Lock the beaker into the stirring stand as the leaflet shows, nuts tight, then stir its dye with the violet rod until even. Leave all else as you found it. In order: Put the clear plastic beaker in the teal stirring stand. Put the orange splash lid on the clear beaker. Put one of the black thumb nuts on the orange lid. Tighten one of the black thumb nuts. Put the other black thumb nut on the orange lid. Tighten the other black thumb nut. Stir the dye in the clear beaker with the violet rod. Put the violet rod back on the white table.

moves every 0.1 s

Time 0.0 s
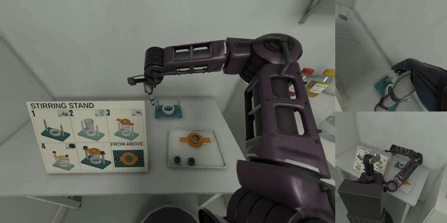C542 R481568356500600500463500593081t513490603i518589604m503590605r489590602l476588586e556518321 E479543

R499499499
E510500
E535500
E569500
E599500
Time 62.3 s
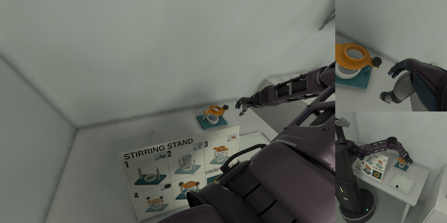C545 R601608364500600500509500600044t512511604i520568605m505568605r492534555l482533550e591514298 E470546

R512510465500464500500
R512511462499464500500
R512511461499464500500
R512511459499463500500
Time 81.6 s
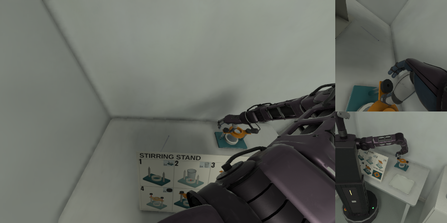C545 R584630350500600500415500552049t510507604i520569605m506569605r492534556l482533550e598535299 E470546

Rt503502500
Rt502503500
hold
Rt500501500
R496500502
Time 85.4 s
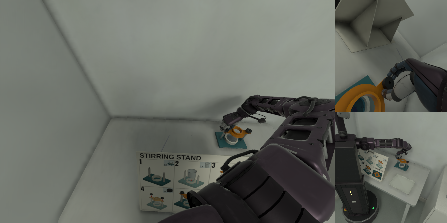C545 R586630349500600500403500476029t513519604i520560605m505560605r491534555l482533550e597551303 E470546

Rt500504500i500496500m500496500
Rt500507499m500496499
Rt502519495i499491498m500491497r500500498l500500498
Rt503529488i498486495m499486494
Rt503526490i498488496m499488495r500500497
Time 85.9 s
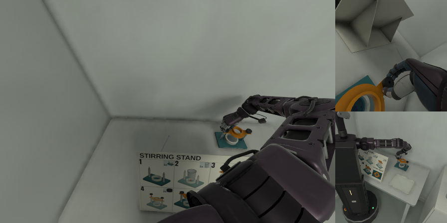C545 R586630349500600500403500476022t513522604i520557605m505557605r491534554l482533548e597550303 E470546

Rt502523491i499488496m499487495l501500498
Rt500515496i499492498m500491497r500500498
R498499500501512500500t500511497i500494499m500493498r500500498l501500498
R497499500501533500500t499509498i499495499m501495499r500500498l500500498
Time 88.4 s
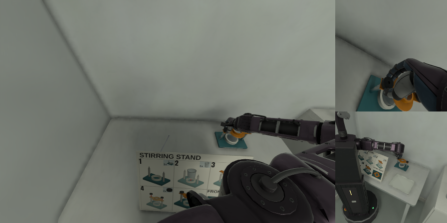C545 R585629349500600500538500592021t509522604i520556605m505556605r492536549l482534545e608546280 E470546

R498500501500542500500r500500498l500501499
R499499501500543500500t511521493
R499499501500543500500t513521493r500501498l500500499
R499499501499534499500t515520494i498491498l500500499
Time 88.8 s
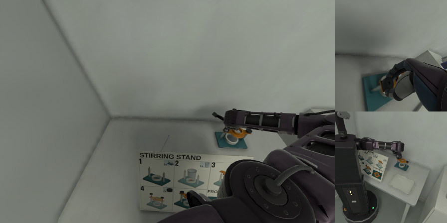C545 R586629349499600501582500557021t505522604i520555605m505556605r492536547l482535543e605550290 E470546

R499499500499519499500t516519495i498492498m500490496
Rt516517496i498493498m500491497
Rt513514496i498493498m500495498
Rt510512497i498494498m500497499
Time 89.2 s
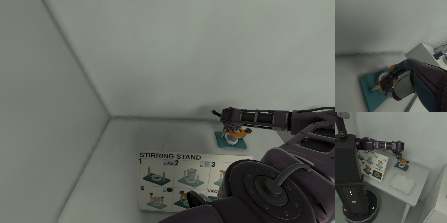C545 R586629349500600500588500548021t510522604i520556605m505554604r492536547l481535543e603550293 E470546

Rt508510498i499495499m500498499
R498499502501503500500t509512497i499494498m500497498
R498499502501506500500t509515496i499493498m500495498
R498500502500507500500i499492498
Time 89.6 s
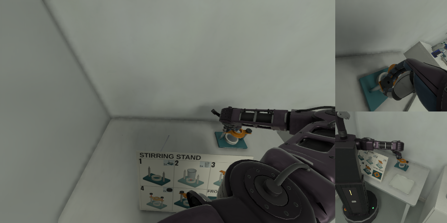C545 R586629349500600500590500544021t511522604i520556605m505554604r492536547l481535543e602550294 E470546

R498499502500508500500t509519494i499491497m500493497
R498499502500508500500t510520493i499490497m500492497
R499499503500508500500i498490497e497498509
R499499503500508500500
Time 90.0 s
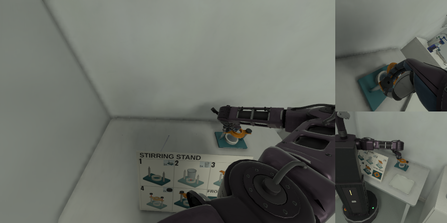C545 R586630349500600500594500534020t510522604i520556605m505554604r492536547l481535543e601551296 E470546

R499499503501508500500
R499499502501508500500
R499499502500508500500t513519494
R499499502500508499500
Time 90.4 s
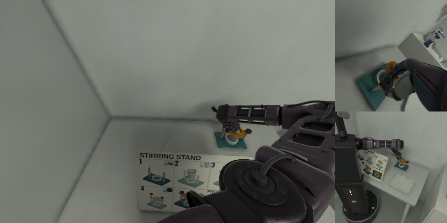C545 R586630349499600500597501525020t509522604i519555605m505554604r492536547l481535543e600550299 E470546

R498499502500506499500
Rt513518495i499492498m499493498
R498499502500502500500
Rt513517495
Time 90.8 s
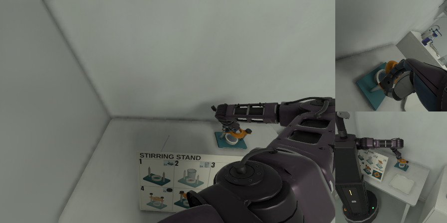C545 R586630349500600500598500521020t509523604i520556605m505554605r492536547l481535543e599548301 E470546

Rt512516495m500494497
Rt509511497i498495498m500496498
Rt503503500i499498500m500499500
Rt500499500i500501500m500501500
Rt501497500i500503500m500503500
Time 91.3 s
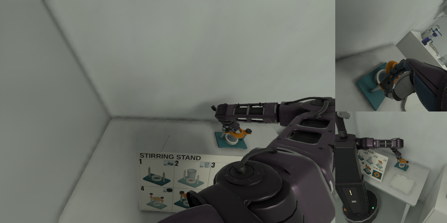C545 R585630349500600500598500521023t507521604i520557605m505556605r492536547l481535543e599548301 E470546

Rt502495500i500506500m500505500
R499500500t504493500i500508500m500508500r500499501l500500501
Rt504495500i500505500r500498505l501498504
Rt503498500i500502500m500503500r500499504l500499503
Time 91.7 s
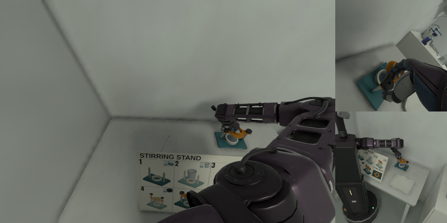C545 R585630349500600500598500520037t511514604i520564605m505564605r492535550l482534545e599549301 E470546

R499499499500495500500r500499506l501499505
R499499500500477500500
R498499500500457499500r500499504l501499503e503469491
R498500499500446499500l500500501e499458494
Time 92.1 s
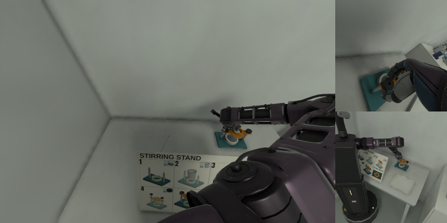C545 R585630349500600500583500556036t512515604i520564605m505563605r492534555l482533549e600544298 E470546

R497499499500442500500l500500501
R497499500500443501500m501500501
R499499499500444501500
R499499498500444500500
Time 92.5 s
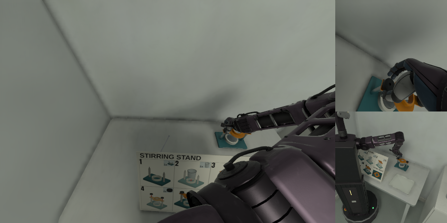C545 R585630349500600500518500598036t512515604i520564605m506564606r492534555l482533550e599531295 E470546

R499499498500449500500
R500500497499468500500
hold
hold
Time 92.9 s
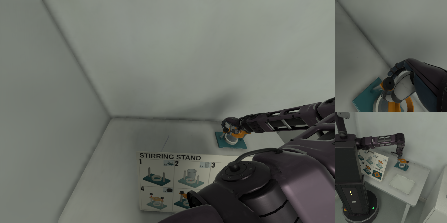C545 R585630349500600500480500598036t512515604i520564605m506563606r492534555l482533550e602531290 E470546

hold
hold
R500499500t501504501i500495500m500494500
R500498501
R499499501t500505500i500495500m500494499
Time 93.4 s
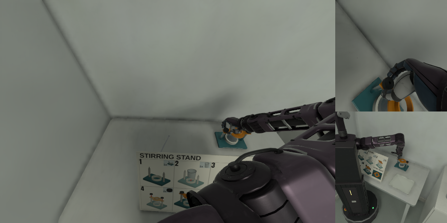C545 R585630349500600500480500598030t513517605i520560605m506559606r492534555l482533550e602531290 E470546

Rt500505500i500495500m500496500
Rt500505500i500495500
R499500500500503500500t501507499i500498500m499497499
R498500500501519500500t502519494i499493498m499491496r500500498l500500498
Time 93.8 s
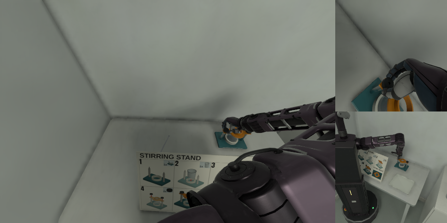C545 R585630349500600500481500598024t513520605i520556606m506557606r492534555l482533550e602531290 E470546

R498500501501537500500t503529488i498487495m499485493
R499500501500547500500t503526490i498489496m500487494r500500497
R500500501499547500500t506526491i498489497m499485495l501500498
R501500499499531499500t511525491i499492497m499485494r500500498
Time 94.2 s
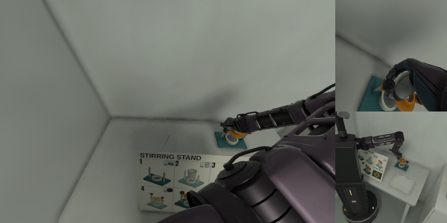C545 R585630349499600501538500593019t504522603i520552604m506557605r492534553l482533548e599531296 E470546

Rt515523492i499494498m498486495r500500498l501500498
Rt518519495i499497499m498488496r500500498l500500498
Rt518515497i498499500m498489497r500500498
Rt516512498i498499500m498490497r500500498l500500498
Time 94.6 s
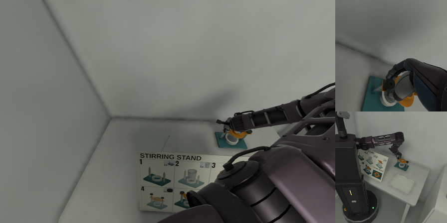C545 R585630349500600500547500588020t506522604i521552604m506558606r492534550l483533545e599532297 E470546

R502500499500509500500t512509498i499500500m499491497r500500498
R502500499500523500500t510508499i499500500m499491497r499501498l500501499
R502500498500534500500
R503500498499537499500t508511498i498499500m499488496
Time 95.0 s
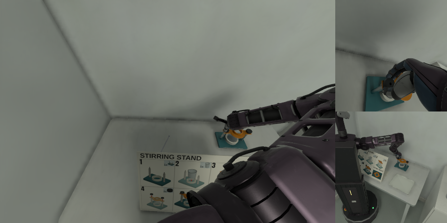C545 R585630349500600500568500573021t514522604i520555605m505557606r492534548l482534544e599535298 E470546

R500500498500529500500t504514496i498494498m499488495r500501499l500501499
R499500498500516500500t504515496m499489496
Rr500501499
Rr500501499
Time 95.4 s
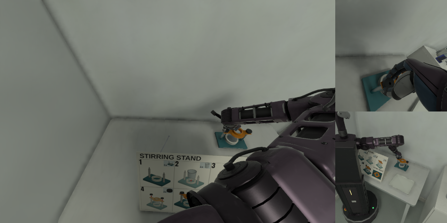C545 R585630349499600500585500553021t512522604i520555605m505557606r492535547l482535543e599540299 E470546

Rt506516495m500488495
Rt505512497i499495499m500491497
Rt502504499i500498499m500497499
Rt500499500i500501500m499501500
Rt500496500i500503500m499503500
Rt500495500i499505500m499504500
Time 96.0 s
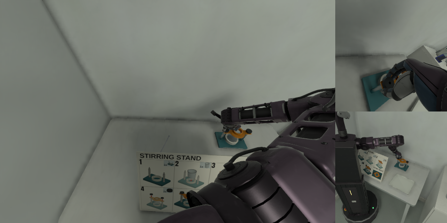C545 R585630349500600500585500552027t512520604i521558605m505560606r492536547l482535543e599540299 E470546

Rt501493500i499507500m500505499r500499501l500499503
Rt501496500i499507500r500498505
Ri500504500m500501499r500499504l500498505
R499498501500497500500i500501500r500499506l500500503
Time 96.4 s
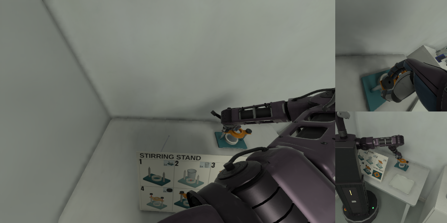C545 R585630349499600500585500553037t513515604i520565605m505564605r492534551l482533547e599540300 E470546

R499489501500483500500i500499500l500500502
R500478500500468500500r500500504l501500501
R500472499500459500500l500500501
R499473498500459500500l500500501
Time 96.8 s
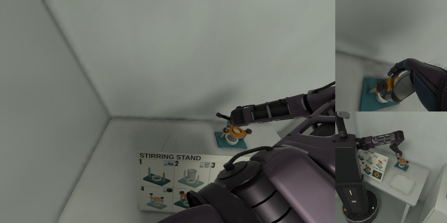C545 R585622349500600500554500584036t513515604i520564605m505564605r492534555l482533549e599528295 E470546

R499482499500473500500l500500501
R499493500500489500500
hold
R499500500
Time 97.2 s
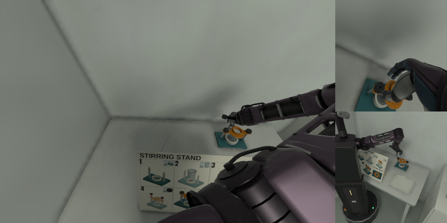C545 R585619349500600500539500592036t513515604i520564605m505564605r492534556l482533549e598522292 E470546

hold
hold
R499499500e506508493
Re511514488
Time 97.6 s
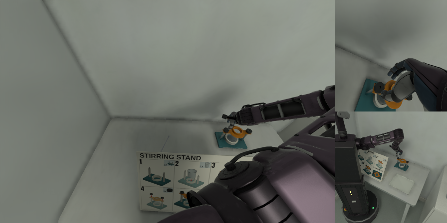C545 R585618349500600500540500592036t513515604i520564605m505564605r492534556l482533549e599522291 E470546

R499500500e512517486
Re511516487
Re510516487
Re509516488
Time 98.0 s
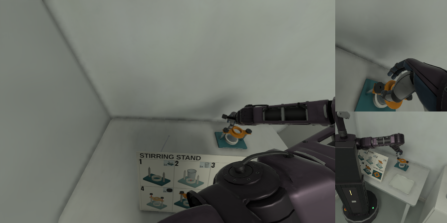C545 R585619349500600500540500592036t513515604i520564605m505564605r492534556l482533549e603529285 E470546

Re507517490
Re507517489
Re506517490
Re507518488
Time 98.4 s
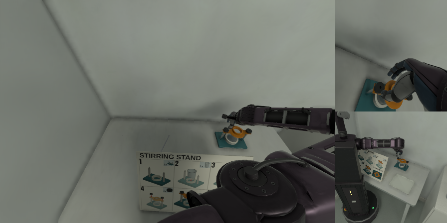C545 R585619349500600500540500592036t513515604i520564605m505564605r492534556l482533549e606536281 E470546

Re506519489
Re505519489
Re504520490
Re503519491
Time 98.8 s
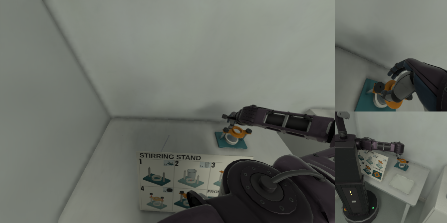C545 R585619349500600500540500592036t513515604i520564605m505564605r492534556l482533549e609544276 E470546

hold
hold
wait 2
Ri500501500
Rt500495501i499507501m500492496
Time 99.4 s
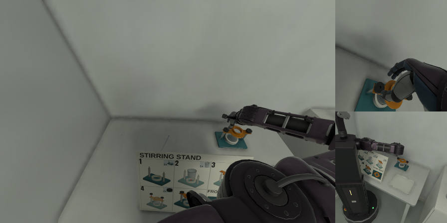C545 R585618349500600500540500592037t513515604i520564605m505563605r492534556l482533549e609546275 E470546

Rt500486501i497516501m499482485
Rt500479500i495518500m500475469
Rt500480498i495517498m501482465
Ri496510498m501492475
